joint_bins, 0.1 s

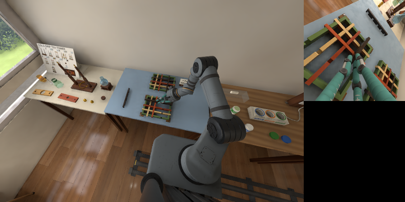R joints 28 -49 69 110 -59 -46 104, 497 233 48, 0 64 -77, 0 77 64, 14. Torso joints 839. Base. Camera 6 183 877, 50 11 -86, 22 -98 0

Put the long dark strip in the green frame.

128 128 130 127 128 128 127 0 128 128 128 128
